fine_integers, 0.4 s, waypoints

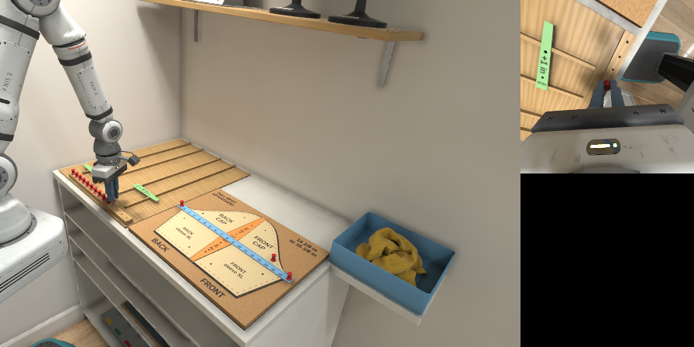R 362 -72 64, 0 0 -100, -98 -18 0, 12. Base. Camera -355 -787 665, 85 28 -45, 36 -93 10
36193,-7161,6427,24114,-20107,-4,1169,0,0,0

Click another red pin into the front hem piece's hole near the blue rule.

34852,-21046,8644,24112,-20101,5,0,-4,0,0
